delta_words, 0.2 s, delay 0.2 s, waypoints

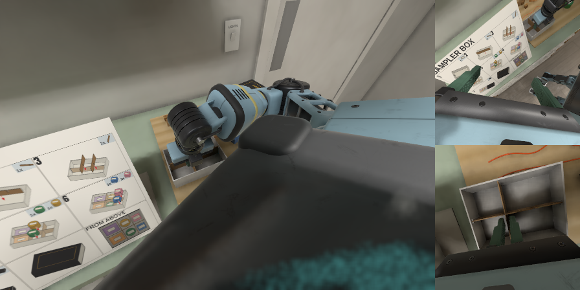R -82 426 301, -12 96 25, 90 0 44, 12. L -284 143 -26, -2 80 61, 90 28 -34, 110. Base. Head -49 49. Camera 1375, 0 76 66, 100 0 0

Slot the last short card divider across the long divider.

R up 12 tipnear 1 L right 0 tipaway 0 B500500500
